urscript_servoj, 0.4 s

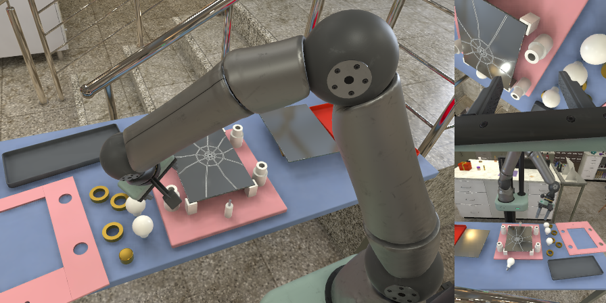R joints -45 25 8 110 -44 55 55, 424 299 1018, 40 -33 -85, -35 81 -48, 75. Torso joints 560. Base. Camera -72 414 1626, 62 -34 -71, -41 -91 8
servoj([-0.7814, 0.4431, 0.1470, 1.9221, -0.7690, 0.9664, 0.9613])
rq_move(80)
set_torso([0.560])
set_base([0.000, 0.000, 0.0000])

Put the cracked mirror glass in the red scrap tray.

servoj([-0.7985, 0.4101, 0.1254, 1.9970, -0.8440, 0.9539, 0.9876])
set_base([0.000, 0.000, 0.0001])
